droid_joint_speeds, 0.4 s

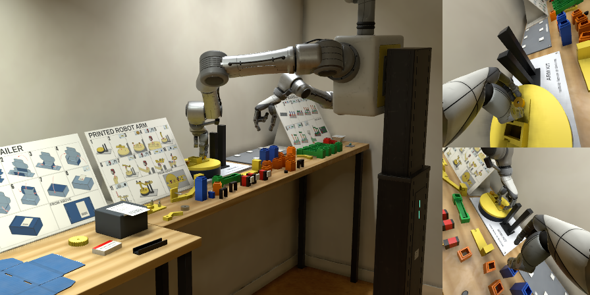R joints 38 42 -54 134 29 -85 54, 529 -86 192, 0 0 -100, 89 45 0, 20, tips 14 25 134, 17 76 135, 7 47 80, -11 43 71. L joints 76 47 -102 89 86 -20 0, 702 131 88, 0 0 -100, -52 85 0, 22, tips 15 -31 134, 25 -70 135, 6 -70 134, -11 -47 60. Torso joints 810. Base. Camera -759 2057 604, 57 -80 -20, -82 -58 0

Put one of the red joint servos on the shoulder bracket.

[-0.01, 0.00, 0.00, 0.00, 0.00, 0.01, 0.00, 0.81, 0.000, 0.000, 0.000, 0.000, 0.000, 0.000, 0.000, 0.000, 0.000, 0.000, 0.000, 0.000, -0.64, 0.01, 0.73, 0.23, -1.79, -0.86, 2.01, 0.79, 0.000, 0.000, 0.000, 0.000, 0.000, 0.000, 0.000, 0.002, 0.000, 0.000, 0.000, 0.000, 0.003, 0.000, 0.000, 0.000]
